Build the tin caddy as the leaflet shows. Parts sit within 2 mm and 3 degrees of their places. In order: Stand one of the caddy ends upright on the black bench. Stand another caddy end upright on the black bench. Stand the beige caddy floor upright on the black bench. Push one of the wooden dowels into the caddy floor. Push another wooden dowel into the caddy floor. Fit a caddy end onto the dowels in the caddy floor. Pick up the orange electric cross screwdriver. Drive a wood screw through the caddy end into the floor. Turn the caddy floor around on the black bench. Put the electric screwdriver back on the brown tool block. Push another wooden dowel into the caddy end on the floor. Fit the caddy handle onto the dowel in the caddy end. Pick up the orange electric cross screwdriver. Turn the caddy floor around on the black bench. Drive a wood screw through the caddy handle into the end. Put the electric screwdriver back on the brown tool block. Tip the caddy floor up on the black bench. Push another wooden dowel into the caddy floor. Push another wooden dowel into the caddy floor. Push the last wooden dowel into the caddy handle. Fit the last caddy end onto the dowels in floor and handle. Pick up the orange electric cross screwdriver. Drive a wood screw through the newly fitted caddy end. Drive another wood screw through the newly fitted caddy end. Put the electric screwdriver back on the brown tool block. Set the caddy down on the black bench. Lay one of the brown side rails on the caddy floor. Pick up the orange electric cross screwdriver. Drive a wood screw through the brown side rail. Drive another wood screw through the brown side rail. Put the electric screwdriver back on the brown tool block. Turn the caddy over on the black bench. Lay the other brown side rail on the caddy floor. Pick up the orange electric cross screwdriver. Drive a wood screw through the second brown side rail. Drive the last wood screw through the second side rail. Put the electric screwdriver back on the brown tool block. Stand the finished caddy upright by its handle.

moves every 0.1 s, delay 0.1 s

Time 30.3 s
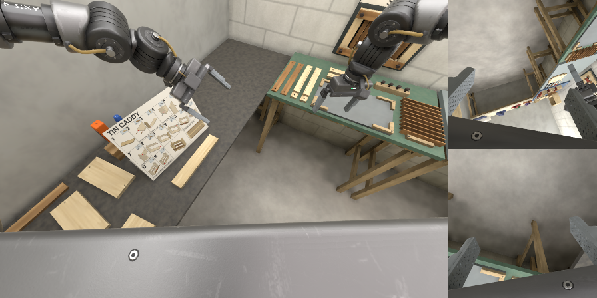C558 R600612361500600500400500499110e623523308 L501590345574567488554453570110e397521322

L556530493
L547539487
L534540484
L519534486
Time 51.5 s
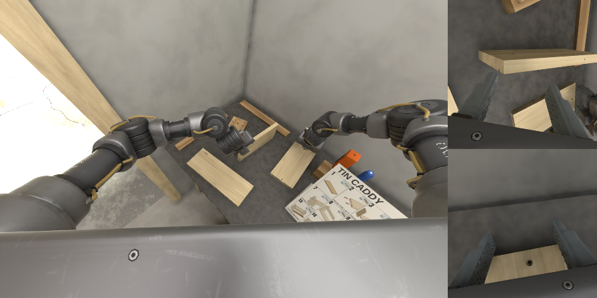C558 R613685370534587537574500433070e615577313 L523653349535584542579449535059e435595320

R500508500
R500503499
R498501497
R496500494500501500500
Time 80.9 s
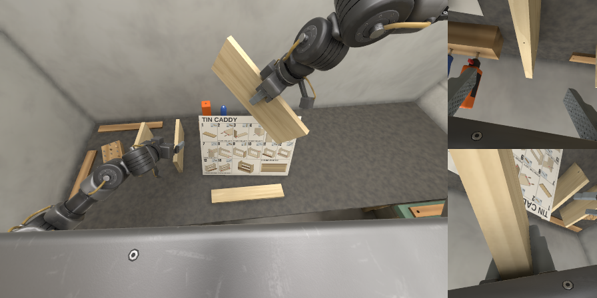C558 R523587349461586532437500423018e608514315 L441645351512564576401500516106e377622259

hold
hold
hold
hold
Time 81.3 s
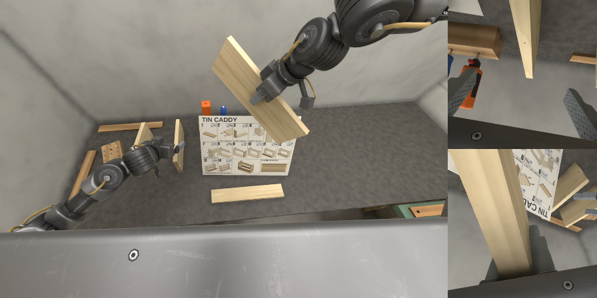C558 R523587349461586532437500423018e609514315 L442645351512564576401500516106e378622260

R501493500 L488500499497500500460
R500488499 L474501497494500501460
R495488497501499503500 L454503496490500502460
R489494494503497506500 L440506494487500502460
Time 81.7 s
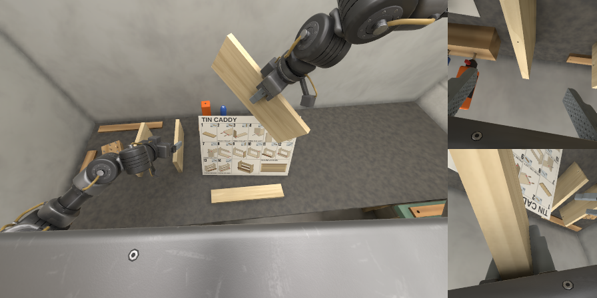C558 R522584349460586532437500423018e609513314 L435645350512568573401500516091e371615264

R481512488506494512500 L429508493484500502460
R472533481508491518500 L428509491483500502460
R466548476509488523500 L429510492483499503460
R465551474509488525500e522597501 L431512493484500503466e486479500
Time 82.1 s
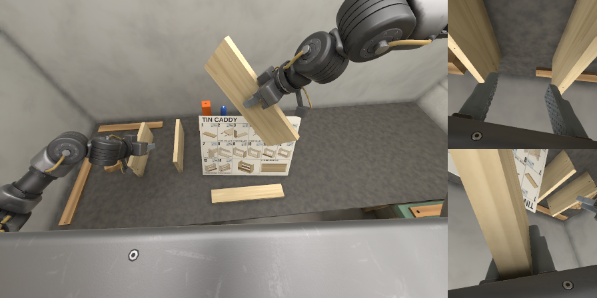C558 R514592344442574534445496416018e616533317 L409648348510581557401501516043e357598265

R466550475509489524500e518603490 L435519493485500503500e483474496
R467549475509489523500e512606480 L438526492486500502500
R467548475510489523500e504604471 L439532493487500502500
R468549474510490524500e495596467 L444539493487500502500
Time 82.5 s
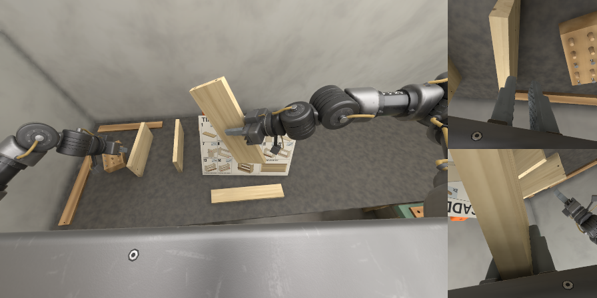C558 R499612334417547531462493408018e620574310 L382657346507592539401500516017e351591264

R468549474510490524500e484584468 L452535494490500502500
R469550474510489524500e474573471 L464529495492500502500
R472549475509490522500e469561475 L478518497495500501500
R478545479507492517500e468547480 L491507499
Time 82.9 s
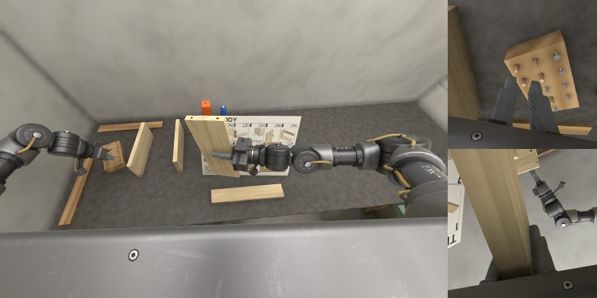C558 R486631324403513521478497402018e611604299 L365670344505596526401501516017e353592267

R486536485505495510500e475532486
R494525493e485518492 L500499500
R499513498e494507497
R500505500500500500500e498502499
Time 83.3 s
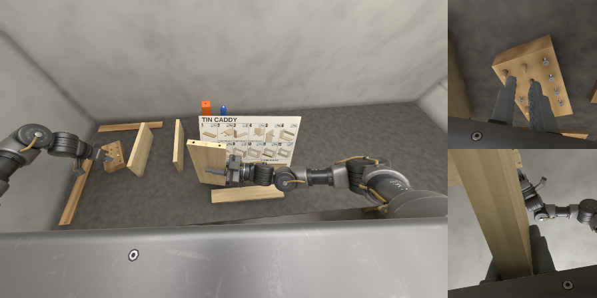C558 R482645320401500516484500401018e604613295 L364671344505597525401500517017e353592267

Re499500500
hold
hold
hold
R500502500
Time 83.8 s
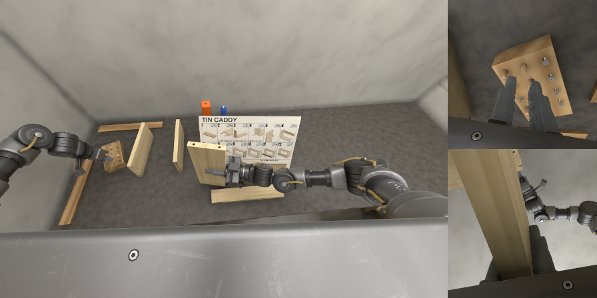C558 R481646320401500516484500401018e604613295 L364671344505597525401500516017e353592267

R500505500
R500507499
R500506500
R500505500
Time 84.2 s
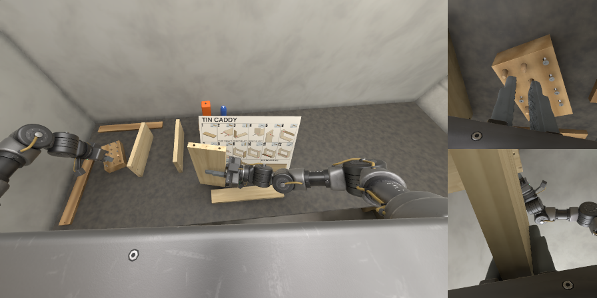C558 R481648320401500516484500401018e603614294 L364671344505597525401500516017e353592267

R500503500
hold
R501502500
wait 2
L501505501
L501510501500499501500
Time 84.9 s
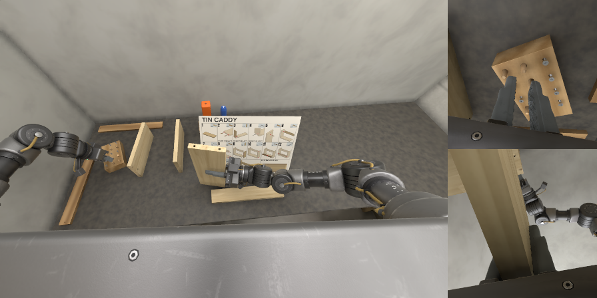C558 R481649320401500516484500401018e602614295 L364671344505597526401500516017e354592268

L501515501
L500516501
L500514501
L500511500
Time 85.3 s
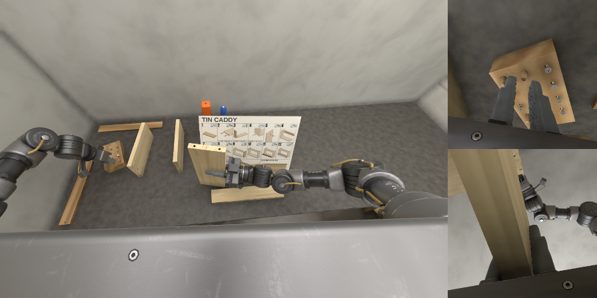C558 R481648320401500516484500401018e602614295 L364677345504597525401500516017e355595268

hold
R500502499
hold
L500500501500500500483
hold
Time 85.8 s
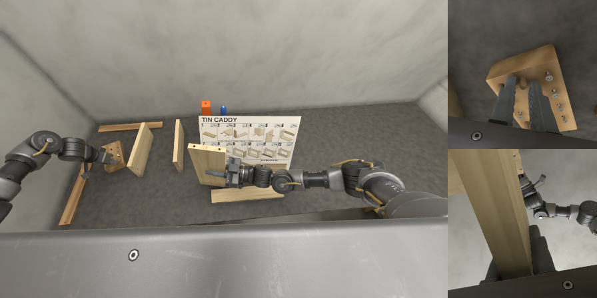C558 R481648320401500516484501401018e602614295 L364679345504597526401499516017e356596268

hold
R500502500499500500500
hold
R500502499
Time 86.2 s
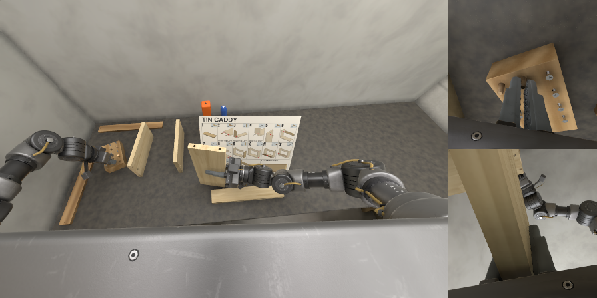C558 R481648320401500516484500401018e602614294 L364679345504597526401500516006e356596268

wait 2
Le498496500
Le494489503
Le492484505
Le492482506
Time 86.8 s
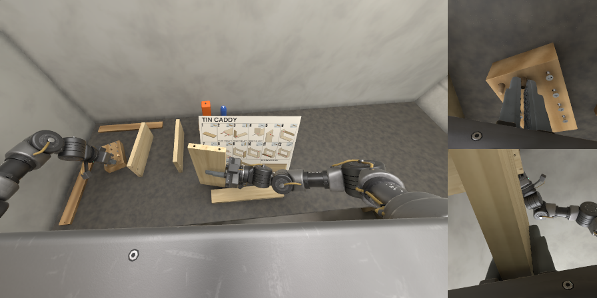C558 R481648320401500516484500401018e602614295 L364678345503597526401499516006e354592270

L500500500e493481506
Le494482507
Le495483507
Le496483508
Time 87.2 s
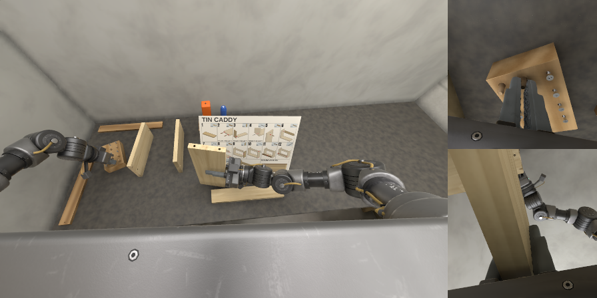C558 R481648320401499516484500401018e602614294 L364679345503597526401499516006e352585272

Le496483508
Le497484508
Le498485508
Le499485509
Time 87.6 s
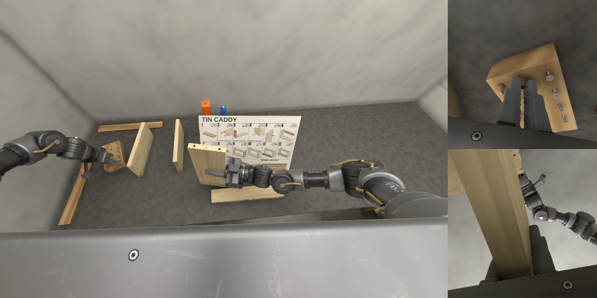C558 R481648320401499516484500401018e602614294 L364679345504597526401500516006e351579276

Le499485510
Le499484509
Le500485510
hold
